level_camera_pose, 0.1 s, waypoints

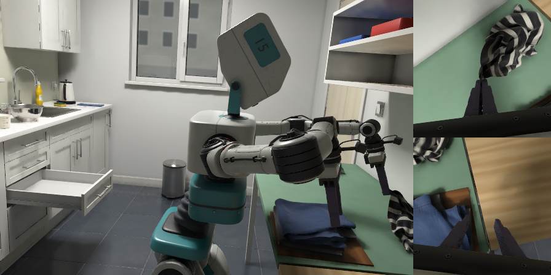R 396 385 871, 26 97 -3, -43 9 -90, 61. L 732 421 1217, 34 93 -13, -51 7 -86, 3. Base. Camera 1353, 1 20 98, 100 -7 0
R599596468526597497457509410061 L683605554534593487449507414003 B500500500

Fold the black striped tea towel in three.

R599596468526597497457509410060 L684597569544589489462507408000 B499500500
